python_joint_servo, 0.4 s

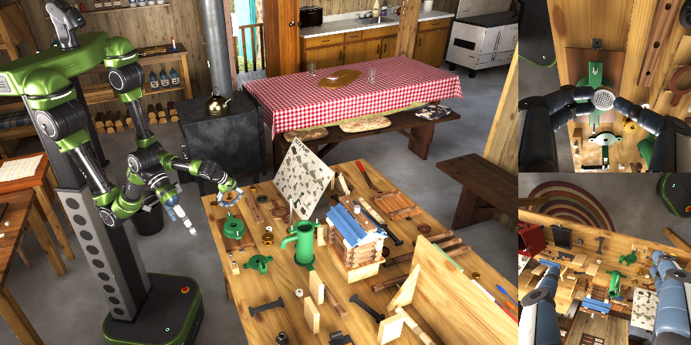R joints 17 13 134 -13 -95 -156, 522 -368 447, 29 0 -96, -69 69 -21, 126, tips 0 -75 146, 12 74 147, -12 74 147. L joints -18 -1 96 -33 -65 -127, 514 138 134, 7 1 -100, 88 47 7, 23, tips 0 20 128, 12 -21 131, -12 -19 131. Torso joints 794. Base. Camera 978 -1189 1190, -20 82 -54, 98 19 -7
right.servo_j([0.295, 0.229, 2.338, -0.229, -1.654, -2.728])
right.gripper.move(0.126)
right.move_thumb(0.000, -0.075, 0.146)
right.move_index(0.012, 0.074, 0.147)
right.move_middle(-0.012, 0.074, 0.147)
left.servo_j([-0.322, -0.024, 1.680, -0.574, -1.129, -2.218])
left.gripper.move(0.023)
left.move_thumb(0.000, 0.020, 0.128)
left.move_index(0.012, -0.021, 0.131)
left.move_middle(-0.012, -0.019, 0.131)
torso.move(0.794)
base.move(0.000, 0.000, 0.000)

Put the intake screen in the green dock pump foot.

right.servo_j([0.295, 0.228, 2.340, -0.228, -1.655, -2.729])
left.servo_j([-0.402, 0.093, 1.461, -0.521, -1.067, -2.249])
left.gripper.move(0.008)
left.move_thumb(0.000, 0.012, 0.124)
left.move_index(0.012, -0.012, 0.127)
left.move_middle(-0.012, -0.011, 0.127)
